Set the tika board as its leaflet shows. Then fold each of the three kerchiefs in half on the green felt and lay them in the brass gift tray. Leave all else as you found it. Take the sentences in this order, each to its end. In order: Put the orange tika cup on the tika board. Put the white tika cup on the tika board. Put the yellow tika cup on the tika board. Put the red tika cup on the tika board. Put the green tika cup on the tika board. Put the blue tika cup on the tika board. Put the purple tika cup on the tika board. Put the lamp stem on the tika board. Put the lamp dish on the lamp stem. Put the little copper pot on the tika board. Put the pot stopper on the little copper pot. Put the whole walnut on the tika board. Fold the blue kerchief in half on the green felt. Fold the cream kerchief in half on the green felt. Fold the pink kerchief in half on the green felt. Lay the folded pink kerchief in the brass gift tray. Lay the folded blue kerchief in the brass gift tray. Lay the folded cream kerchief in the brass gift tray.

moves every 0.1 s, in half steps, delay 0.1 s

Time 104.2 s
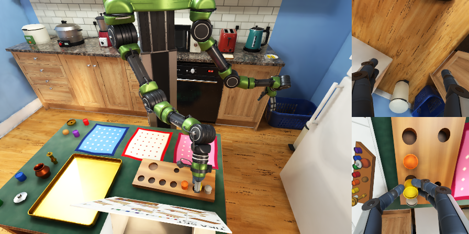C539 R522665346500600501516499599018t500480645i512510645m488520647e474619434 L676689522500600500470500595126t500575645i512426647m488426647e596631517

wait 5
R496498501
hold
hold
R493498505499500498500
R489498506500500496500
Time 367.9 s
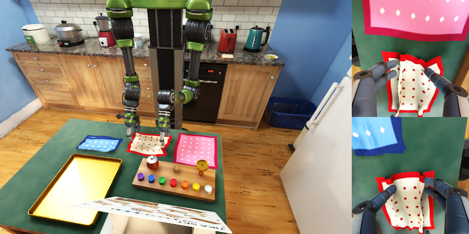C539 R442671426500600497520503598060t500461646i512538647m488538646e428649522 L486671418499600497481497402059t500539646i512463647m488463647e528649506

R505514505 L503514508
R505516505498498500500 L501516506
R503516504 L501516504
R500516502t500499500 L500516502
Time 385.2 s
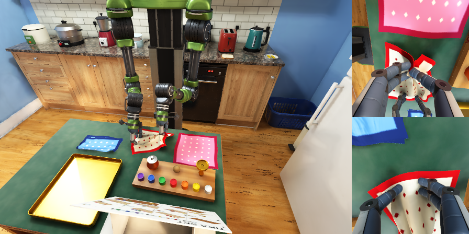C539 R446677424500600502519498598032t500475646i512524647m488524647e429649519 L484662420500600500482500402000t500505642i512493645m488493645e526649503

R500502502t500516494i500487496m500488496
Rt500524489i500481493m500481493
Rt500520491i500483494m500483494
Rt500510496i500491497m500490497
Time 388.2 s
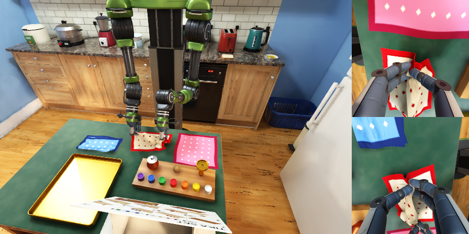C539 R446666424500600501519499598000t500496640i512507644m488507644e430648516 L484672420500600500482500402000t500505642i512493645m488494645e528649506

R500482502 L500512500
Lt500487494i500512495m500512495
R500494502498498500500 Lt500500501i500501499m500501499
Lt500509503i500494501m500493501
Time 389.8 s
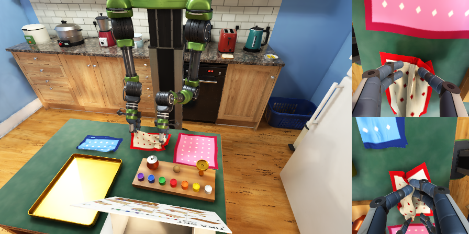C539 R446662425500600500518500598000t500496640i512507644m488507644e430648515 L484674419500600501482501402029t500524645i512478647m488478647e528649505

hold
hold
hold
R498494502 L500498502t500501500m500499500
R499490504 L498496502i500499500
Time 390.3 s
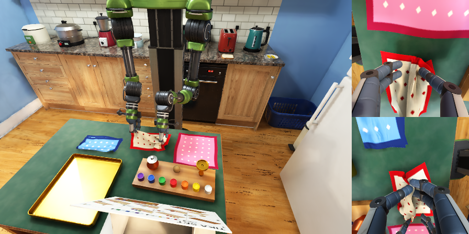C539 R446662425500600500518500598000t500496640i512507644m488507644e430648515 L484673419500600502482502402033t500526645i512475647m488475647e527649505

R499484506 L498494502t500501500m500499500
R499480508 L496494503t500502500i500498500m500498500
R498474511 L496492503
R498472511 L496492503t500502500i500498500m500498500
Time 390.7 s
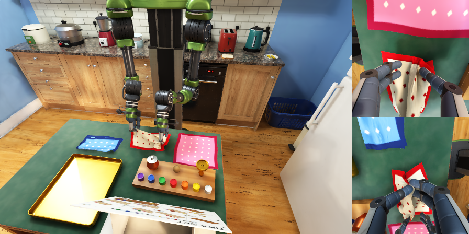C539 R446660425500600500518500598000t500496640i512507644m488507644e430648515 L484672419500600502482502402036t500527645i512474647m488474647e527649505

R498470511 L496492503
R498474511 L498492502
R499478508 L498494502
R499484506
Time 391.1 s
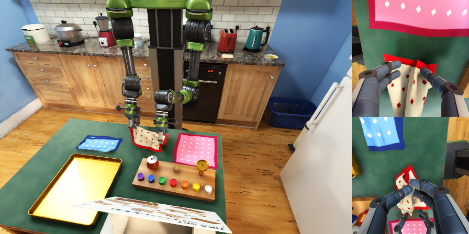C539 R445656427500600500518500598000t500496640i512507644m488507644e430648514 L483671420500600502482502402039t500529645i512472647m488472647e527649504

L498496502
hold
hold
R500498502
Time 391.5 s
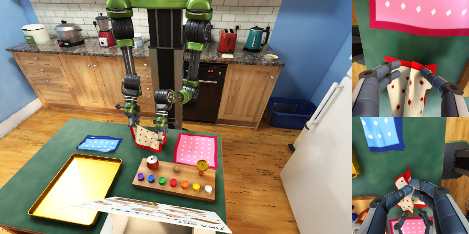C539 R445654427500600500518500598000t500496640i512507644m488507644e430647513 L483671420500600502482502402039t500529645i512472647m488472647e527649504

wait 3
L500492502
L499486504i500501500m500501500
L495478507t500496499i500503499m500503499
L490476510t500497500i500504500m500504500
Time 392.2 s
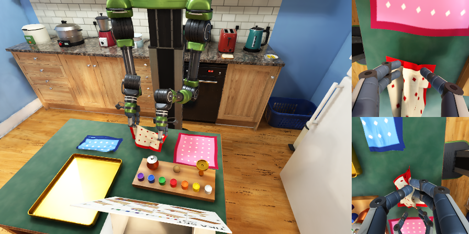C539 R445654427500600500518500598000t500496640i512507644m488507644e430647513 L483670420500600502482502402039t500529645i512473647m488473647e527649504

L486480513t500495499i500504499m500504499
L484486515t500488497i500509498m500510498
L486496514t500498500i500502500m500502500
L488504510t500493498i500506499m500506499
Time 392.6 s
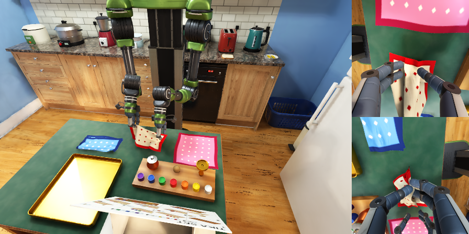C539 R445654427500600500518500598000t500496640i512507644m488507644e430647513 L481667421500600502482502402023t500520644i512479645m488480645e526649503

R500500502 L493512507t500505502i500497501m500497501
R500502502 L497518505
R500506502 L498524502
R500508502 L500526500
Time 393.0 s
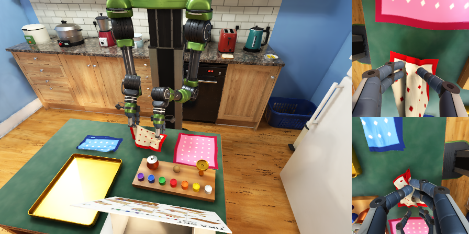C539 R445654427500600500518500598000t500496640i512507644m488507644e430647513 L479668422500600502482502402026t500522645i512479646m488479646e526649504

R500508502 L500526500
R500508502 L500526500
R500506502i500485493 L500526500
R500506502 L500524500
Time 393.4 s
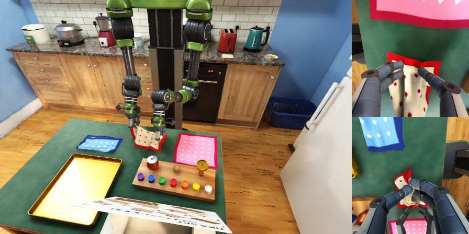C539 R445656427500600500518500598000t500496640i512507644m488507644e430648514 L479673422500600502482502402029t500524645i512477646m488478646e527649505

R500504502 L500518502
R500504502 L500512500
hold
R500500502
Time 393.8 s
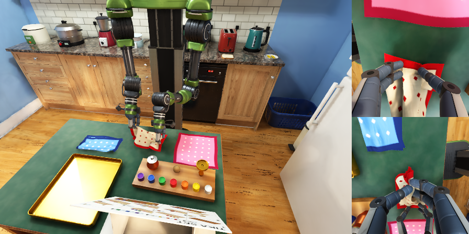C539 R445657427500600500518500598000t500496641i512507644m488507644e430648515 L479676422500600502482502402029t500524645i512477646m488478646e527649506

hold
L500500502
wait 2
Lt500497499i500501500m500501500
L500498500t500491498i500506499m500506499
Lt500486495i500510497m500510497
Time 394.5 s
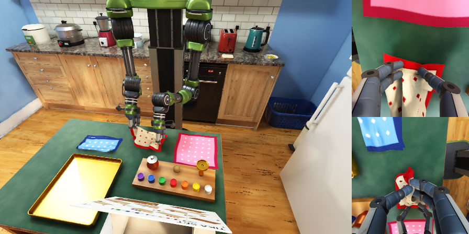C539 R445657427500600500518500598000t500496641i512507644m488507644e430648515 L479676422500600502482502402028t500523645i512478646m488478646e527649506

Lt500486495i500511497m500511497
Lt500487495i500511497m500511497
L500500500t500493498
L500500498t500494498i500507498m500507498
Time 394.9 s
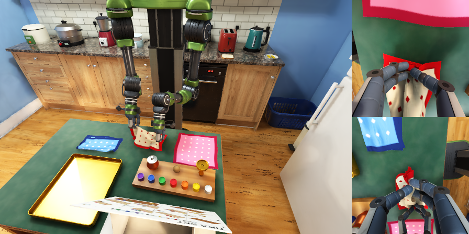C539 R445657427500600500518500598000t500496641i512507644m488507644e430648515 L479676422500600502482502402000t500507640i512490643m488490643e527649506

Lt500511506i500493504m500493504
L500500498t500507505i500495503m500496503
Lt500502502i500499501m500499501
Lt500506502i500496501m500496501
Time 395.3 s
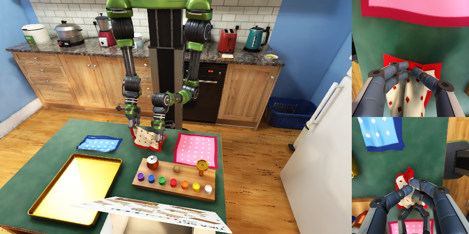C539 R445657427500600500518500598000t500496641i512507644m488507644e430648515 L479677421500600502482502402006t500511643i512488645m488488646e527649506

Lt500508502
Lt500507503
Lt500502501i500498501
hold
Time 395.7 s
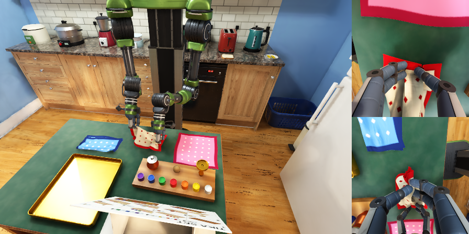C539 R445657427500600500518500598000t500496641i512507644m488507644e430648515 L479677421500600502482502402015t500517646i512484646m488485646e527649506

Lt500501500
L500502502502500500500t500501500
L500504500504500499500
L500506498506500499500
L500508498506500499500
hold
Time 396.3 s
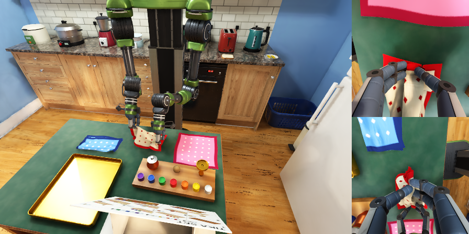C539 R445657427500600500518500598000t500496641i512507644m488507644e430648515 L479677421500600503482503402015t500517645i512484647m488485646e527649505

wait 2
Li500501500
Lt500499500i500503499m500502499
Lt500493498i500507498m500506498
Lt500487495i500511496m500511496
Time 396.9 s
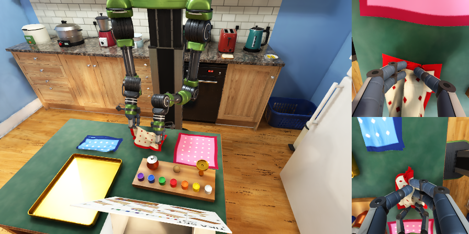C539 R445657427500600500518500598000t500496641i512507644m488507644e430648515 L479677421500600504482504402013t500515645i512485646m488485646e526649504

Lt500487495i500510496m500511496
Lt500485493i500513495m500514495
L500502502
Lt500486492i500514494m500512495
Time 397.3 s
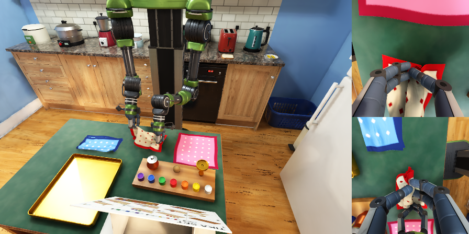C539 R445657427500600500518500598000t500496641i512507644m488507644e430648515 L479678421501600505482505402000t500505641i512493644m488494643e526649504

Lt500485492i500515494m500512495
Li500515493
hold
Lt500485492m500512494
Li500516493
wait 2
Lm500512494
hold
L500500502
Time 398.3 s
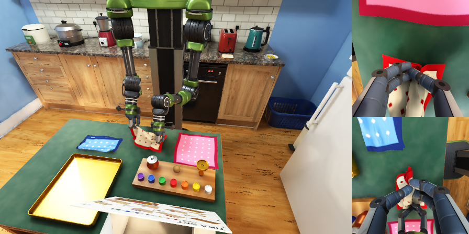C539 R445657427500600500518500598000t500496641i512507644m488507644e430648515 L479678421501600505482505402000t500503641i512494644m488497643e526649504

R501498504 L502496502m500512494
R501496506 L503492504
R502496510 L505484503498500500500t500484491
R502494512 L507476505i500516492m500512494
R501494516 L509468507496500501500
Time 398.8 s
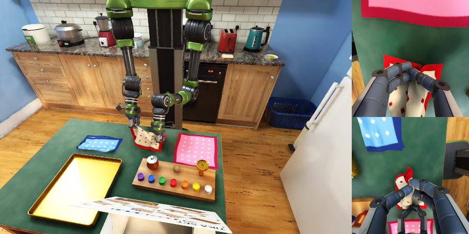C539 R445657428500600500518500598000t500496641i512507644m488507644e430648515 L479677421501600505482505402000t500503641i512494644m488498643e526649504

R501494518 L510464509
R501494518 L510462510496500501500
R503494518 L510462512i500517492m500512494
R503494518 L511464514
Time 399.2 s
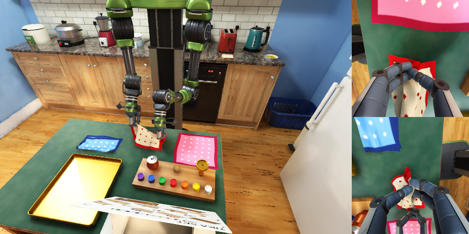C539 R445656430500600500518500598000t500496641i512507644m488507644e430648517 L481671422500600503482503402000t500502640i512494644m488498643e527649504

R503494520 L511464514498500500500
R503494520 L511466516t500485491m500513494
R501494518 L509466519
R501496518 L509466519498500500500
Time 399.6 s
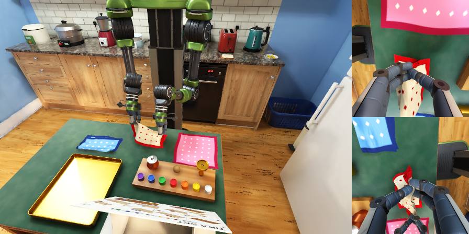C539 R446655433500600500518500598000t500496641i512507644m488507644e429648518 L482666424500600502482502402000t500502640i512495645m488498643e527649505

R501496518 L510468521m500513493
R503496520 L510468523498498500500t500484491
R503496520 L508468525
R503498520 L509470527
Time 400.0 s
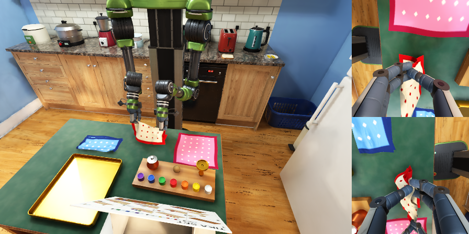C539 R446655435500600500518500598000t500496641i512507644m488507644e429649520 L484661427500600501482501402000t500502640i512495645m488498644e527649506

R503498520 L509470527498498500500i500517491
R503498518 L509474527
R503498516 L508478523
R502498512 L505482519
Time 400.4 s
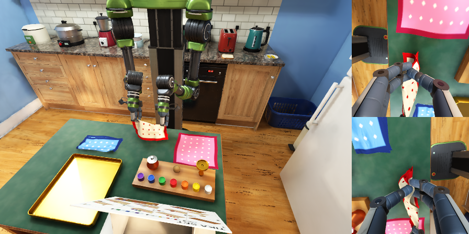C539 R447654439500600500518500598000t500496641i512507644m488507644e429649522 L485656431499600500483500401000t500501641i512495645m488498644e528649507

R501498508 L505488515
R501498506 L502492510
hold
hold
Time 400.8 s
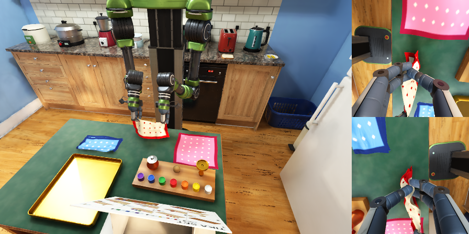C539 R447654440500600500518500598000t500496641i512507644m488507644e428649523 L486654433499600500483500401000t500501641i512495645m488498644e529649508

hold
hold
R499498506 L501498506
R498496511 L502498512
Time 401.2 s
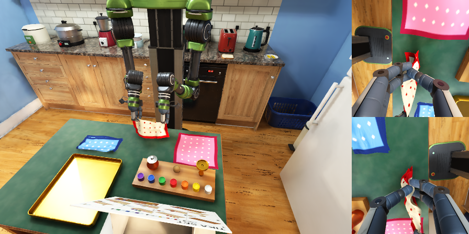C539 R447654440500600500518500598000t500496641i512507644m488507644e428649523 L486654433500600500483500401000t500501641i512495645m488498644e528649508

R495494517 L503500520
R494494523 L504500526
R491494530 L505498530
R492496534 L505500532
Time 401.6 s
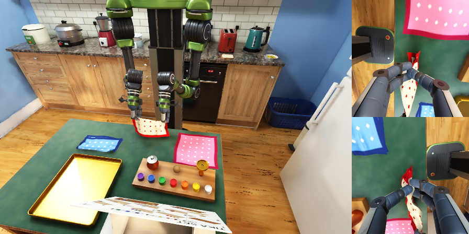C539 R446654442500600500518500598000t500496641i512507644m488507644e428649525 L486654436500600500483500401000t500501641i512495645m488498644e530650510

R492500534 L505508532
R493506530 L504516526
R495510517 L502520512
R494512499 L500518498
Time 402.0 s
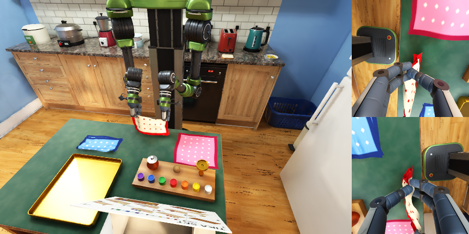C539 R445654447500600500518500598000t500496641i512507644m488507644e426650529 L487656440499600500483500401000t500501641i512495645m488498644e532650514

R495512481 L497516482
R493512469 L495514472
R493512461 L494514465
R493512459 L493514461
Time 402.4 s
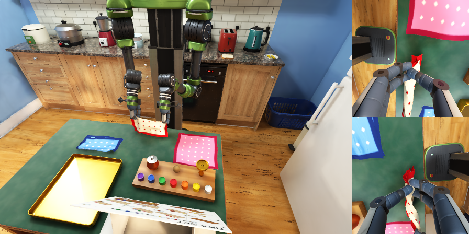C539 R444656445500600500518500598000t500496641i512507644m488507644e426650529 L487658438500600500483500401000t500501641i512495645m488498644e532650514

R493512461 L493512461
R494514463 L494514463
R494514465 L494514466
R494516466 L495516468
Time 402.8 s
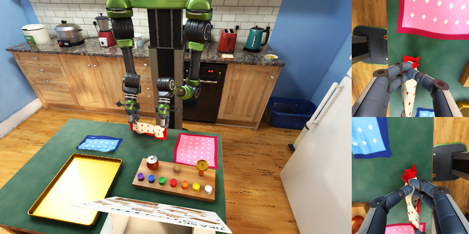C539 R443658438500600500518500598000t500496641i512507644m488507644e427649525 L486660432500600500483500401000t500501641i512495645m488498644e530650510

R495518468 L495516468
R495518468 L495516468
R495520470 L495516468
R495520470 L495518470
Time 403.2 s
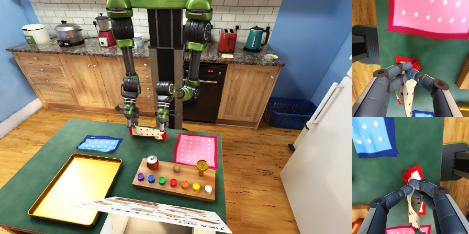C539 R442661432500600500518500598000t500496641i512507644m488507644e428649522 L485664426500600500483500401000t500501641i512495645m488498644e528649507

R495520470 L495516470
R495520470 L495518470
R495520470 L497518470
R495520470 L497518470
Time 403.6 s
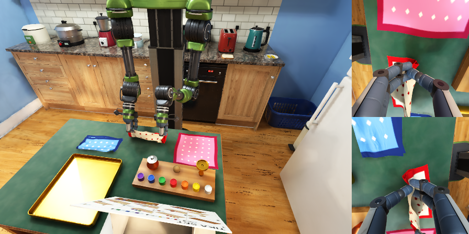C539 R441665427500600500518500598000t500496641i512507644m488507644e428649519 L484667421500600500483500401000t500501641i512495645m488498644e527649505

R495520470 L495516470
R495520472 L495516470
R495522472 L495518470
R493522473 L495518470
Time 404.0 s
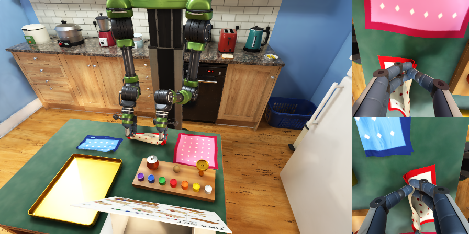C539 R440668422500600500518500598000t500496641i512507644m488507644e428648517 L483670415500600500483500401000t500501641i512495645m488498644e526648502

R493522473 L495518470
R495522472 L495518470
R495522472 L495518470
R495522472 L495518470
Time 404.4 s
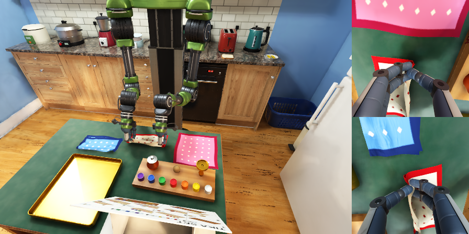C539 R439672417500600500518500598000t500496641i512507644m488507644e428648514 L482673411500600500483500401000t500501641i512495645m488498644e524648499

R496522474 L495516472
R496518478 L496514478
R497514484 L497512482
R498510488 L498508488
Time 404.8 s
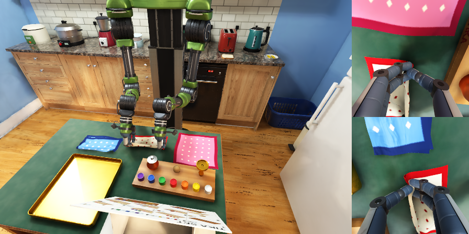C539 R438675413500600500518500598000t500496641i512507644m488507644e429647512 L481675406500600500483500401000t500501641i512495645m488498644e523647496

hold
L500502498
hold
hold
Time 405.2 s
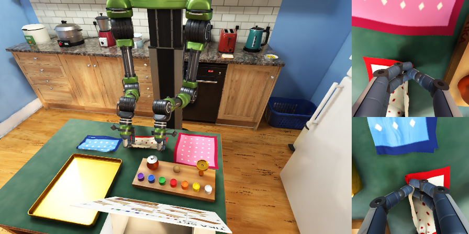C539 R438676412500600500518500598000t500496641i512507644m488507644e429647511 L481676405500600500483500401000t500501641i512495645m488498644e523647495

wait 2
Rt500513493i500487494m500487494 Lt500486492i500515493m500511494
R500500500t500503499i500495498m500495498 L500498500t500497498i500506497m500502498
Rt500492503i500505501m500505501 Lt500509503i500495501m500492502
Rt500487505i500509502m500509502 Lt500513505i500491502m500489503
Rt500486505i500509502m500509502 Lt500513505i500490502
Rt500492503 Li500494501m500492502
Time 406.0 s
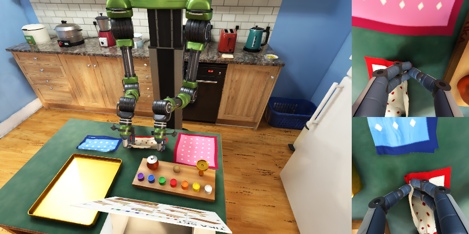C539 R438677412500600500518500598003t500490643i512510645m488510645e429647510 L481676404500600500483500401000t500508643i512492646m488493645e523647495

Rt500498501i500502501m500502501 Lt500502500m500495501
Lm500496501
Rt500497500i500503500m500503500 Lt500503500i500497500m500493501
R500498500 L500500500t500503500m500493501
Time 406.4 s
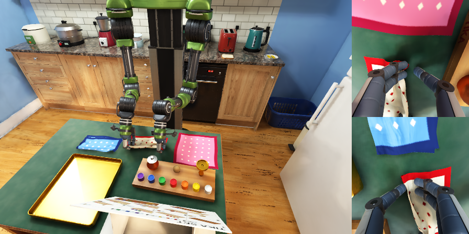C539 R438677412500600500518500598016t500483646i512516647m488516647e429647510 L481676404500600500483500401012t500515645i512486647m488486647e523647495

hold
Lm500496500
R500498500t500497500i500504500m500504500 L500498500t500504500i500496500m500494500
R500498498 L500496498
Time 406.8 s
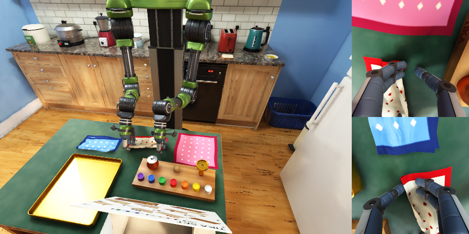C539 R438677411500600500518500598022t500480646i512518647m488519647e429647510 L481676404500600500483500401019t500518646i512483647m488480647e523647495

R499496496498500500500t500495500i500506500m500506500 L499496496498500500500t500506500i500494500m500493499
R499496494496500501500 L499496494i500496500m500498499
R499494494t500495500i500505500m500505500 L499494494496500501500t500505500i500495500m500499500
R499490494494500501500 L499492496494500501500t500503500i500497500
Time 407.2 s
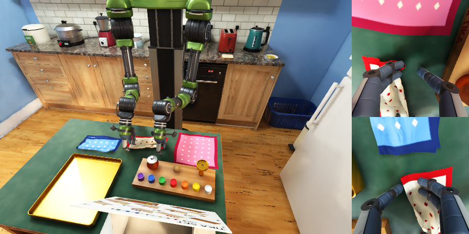C539 R438676411500600500518500598031t500475646i512524647m488524647e429647510 L481676403499600500483499401030t500523646i512478647m488475646e522647494

R499488496494500501500t500496500i500504500m500504500 L500488498494500501500t500504500i500496500m500498500
R499486496494500501500 L500488498494500501500
R500482498494500501500t500497500i500503500m500503500 L500482500494500501500t500503500i500497500m500498500
R500476500 L500476502
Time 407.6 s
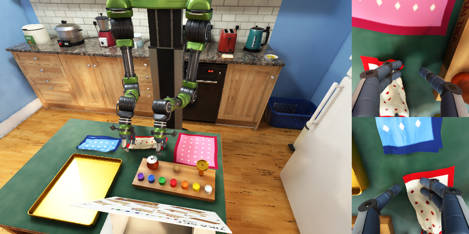C539 R438675410499600497518503598040t500471646i512528647m488528647e429647510 L481675402499600497483497402037t500528646i512474647m488474646e523647494

R500470500496500501500t500498500i500502500m500502500 L501468504496500501500t500502500i500498500m500498500
R500466502496502501500 L501464504496500501500
R501458506 L501458506
R502450512 L502450512
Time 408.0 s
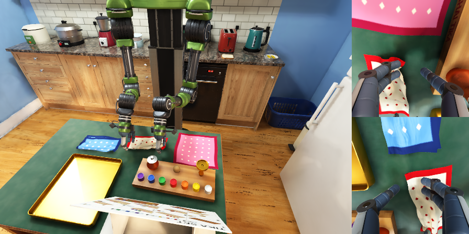C539 R438671409499600495518506598044t500469646i512530647m488530647e429646510 L481671403499600495483494402040t500530646i512472647m488472647e523647495

R503446518 L503448518
R504452524 L503452520
R504462524 L503462520
R504476522 L503476518
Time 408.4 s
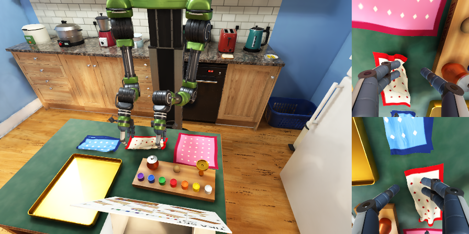C539 R438663411499600493519507598045t500469646i512530647m488531647e429646509 L481663404498600493483493402042t500530646i512471647m488471646e522646494

R502486514 L502486512
L501494508
hold
hold
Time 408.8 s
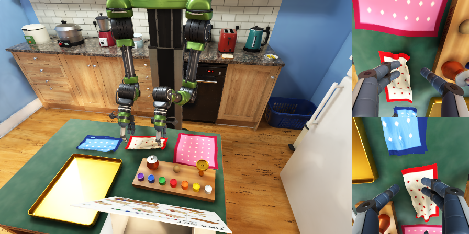C539 R438660414499600493519507598045t500469646i512530647m488531647e429646510 L482660406498600494483493402042t500530646i512471647m488471646e522647494

hold
L497502505498500500500t500499500i500501500m500501500
L493508507494500501500t500497500i500502500m500503500
L490516512492500501500t500496499i500503499
L488522514490500502500t500497500i500504500m500503500
